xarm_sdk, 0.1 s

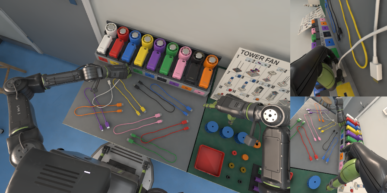R 429 -348 220, 0 1 -100, 29 96 1, 72, tips 15 -12 123, 15 106 124, 6 44 75, -10 40 66, -21 39 60. L 569 122 29, 77 0 -64, 0 100 0, 6, tips 17 -32 106, 18 -61 109, 7 -45 62, -10 -42 56, -22 -42 51. Base. Camera 167 -133 951, 30 10 -95, 35 -94 1
right.set_servo_cartesian([429.1, -348.0, 220.2, 179.7, 0.0, 163.4])
right.set_gripper_position(636)
right.move_thumb(15.1, -12.3, 123.0)
right.move_index(15.4, 105.5, 123.8)
right.move_middle(6.0, 43.7, 74.6)
right.move_ring(-9.7, 40.2, 66.3)
right.move_little(-21.1, 38.9, 60.0)
left.set_servo_cartesian([569.1, 121.7, 28.9, -179.7, 50.1, -179.8])
left.set_gripper_position(54)
left.move_thumb(17.4, -31.9, 106.2)
left.move_index(18.1, -60.9, 108.7)
left.move_middle(6.6, -45.2, 62.4)
left.move_ring(-10.2, -42.1, 56.2)
left.move_little(-21.9, -41.9, 51.2)
base.move(0.0, 0.0, 0.0)

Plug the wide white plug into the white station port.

right.set_servo_cartesian([429.1, -347.9, 220.3, 179.7, 0.0, 163.4])
right.set_gripper_position(633)
right.move_thumb(14.9, -12.0, 123.1)
right.move_index(15.6, 105.6, 124.2)
right.move_middle(6.0, 43.7, 74.5)
right.move_ring(-9.8, 40.2, 66.2)
right.move_little(-20.9, 38.9, 60.0)
left.set_servo_cartesian([569.0, 121.4, 28.8, -179.7, 50.1, -179.8])
left.set_gripper_position(131)
left.move_thumb(17.4, -24.4, 107.7)
left.move_index(17.2, -67.9, 108.2)
left.move_middle(6.6, -44.8, 64.9)
left.move_ring(-10.3, -41.8, 57.6)
left.move_little(-21.2, -41.0, 52.0)
base.move(0.2, 0.0, 0.0)
